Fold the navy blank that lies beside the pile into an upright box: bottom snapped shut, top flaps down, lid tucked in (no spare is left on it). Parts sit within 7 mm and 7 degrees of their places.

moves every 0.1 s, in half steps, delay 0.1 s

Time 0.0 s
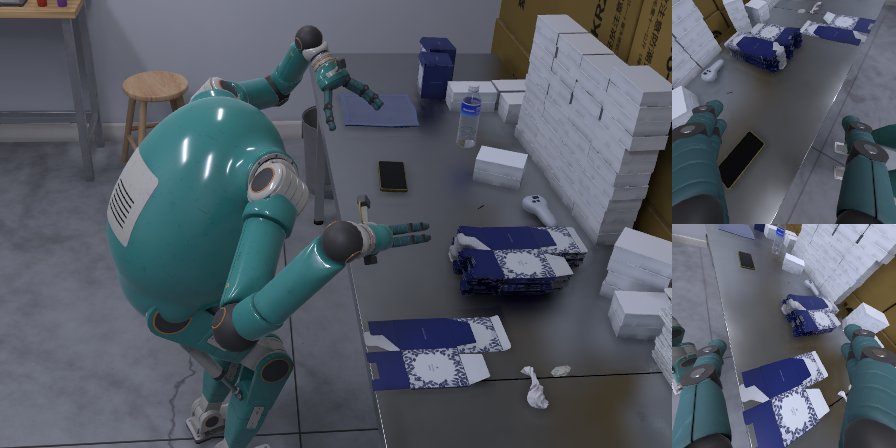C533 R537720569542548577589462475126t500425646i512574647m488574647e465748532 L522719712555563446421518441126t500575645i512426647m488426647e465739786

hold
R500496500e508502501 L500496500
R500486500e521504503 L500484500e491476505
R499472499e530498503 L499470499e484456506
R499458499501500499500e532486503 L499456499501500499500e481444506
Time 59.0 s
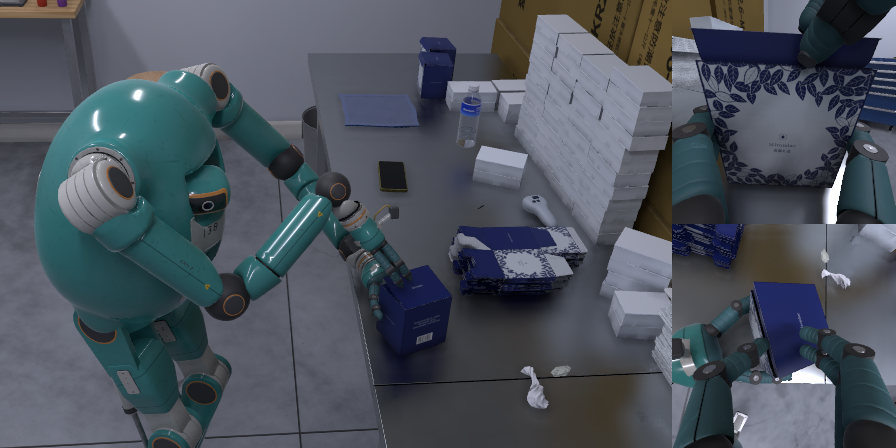C533 R545746578562578490525469408035t500474646i512525647m488525647e458742546 L553767577548500412412500452126t500574646i512427647m488428647e479741683

R498502507503498500500
R493504514493504498500
R492504515488508495500e501498507
R492502512485512492500e502498506
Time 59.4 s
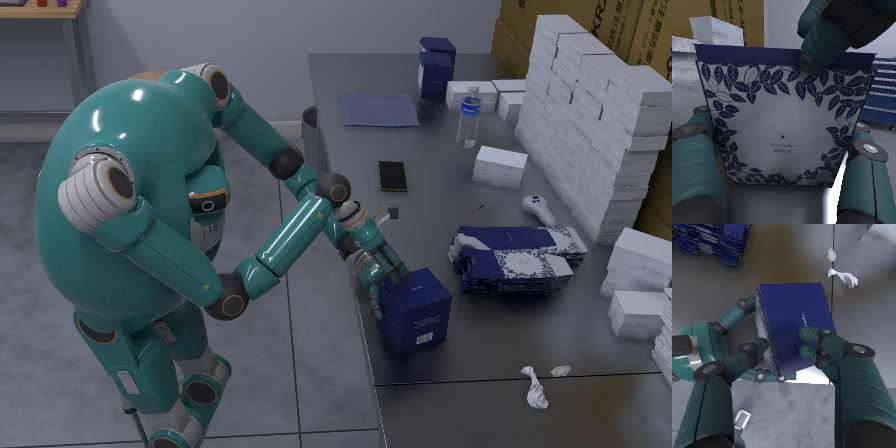C533 R543747580563577487523466409034t500474646i512525647m488525647e458742547 L553767578548500412412500452126t500574646i512427647m488428647e479741683

R492502509484512490500
R492502509485510492500
R495502507490508495500
hold
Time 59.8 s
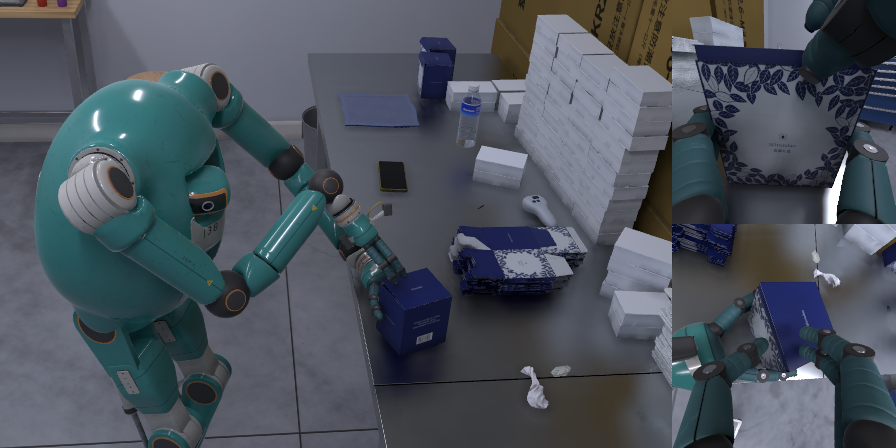C533 R542747582565571475514456411034t500474646i512525647m488525647e458742549 L553767578548500412412500452126t500574646i512427647m488428647e479742683

R500500500
hold
R500500500500498500500
R500504500504496502500
R500508500508494503500
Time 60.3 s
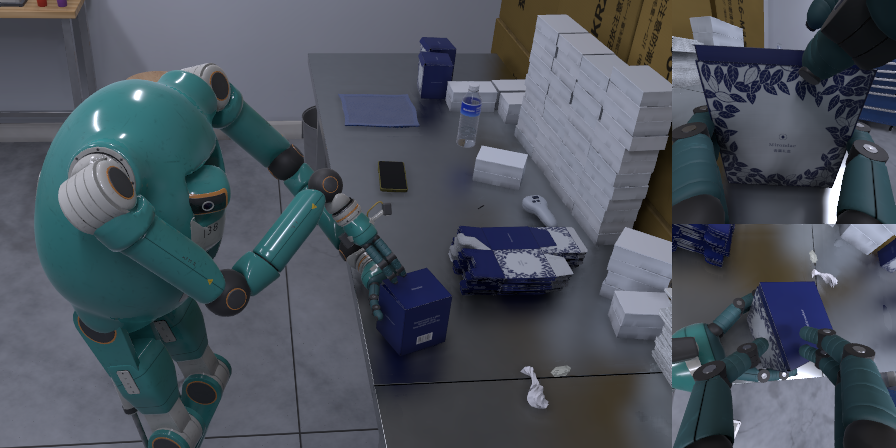C533 R542747582566571475514456411034t500474646i512525647m488525647e458742549 L553767578548500412412500452126t500574646i512427647m488428647e479742683

R500510500511492506500
R500508500510494505500
R500506500505496503500
hold
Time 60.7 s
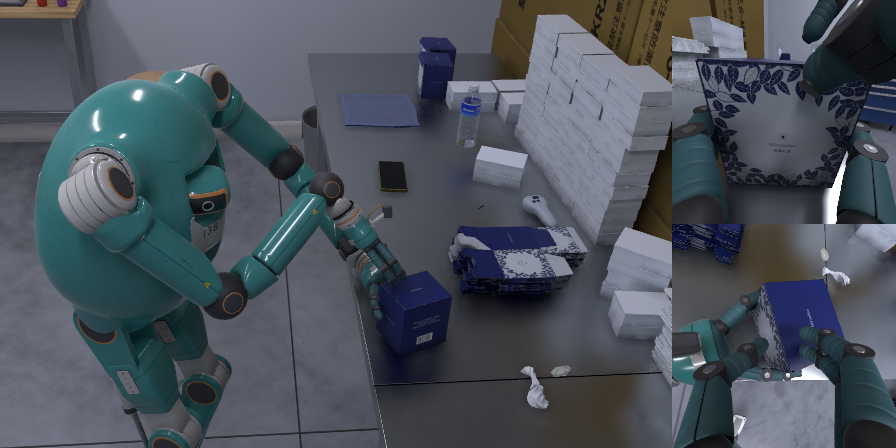C533 R542749582564575483520463409034t500474646i512525647m488525647e457743548 L553767578548500412412500452126t500574646i512427647m488428647e479742683

hold
Li500508503
Lt500498500i500502500m500500501
Lt500511494i500489495m500488495
Lt500519487i500479488m500482490
Rm500498499 Lt500523484i500473483m500476485
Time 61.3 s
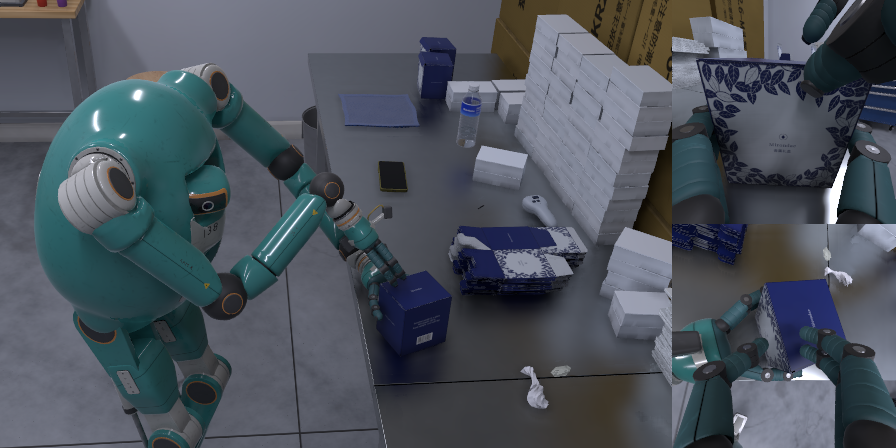C533 R542749582564575483520463409035t500474646i512525647m488526647e457743548 L553767578548500412412500452126t500579643i512422645m488421645e479742683

Lt500519485i500480486m500482488
Lm500487490
hold
hold
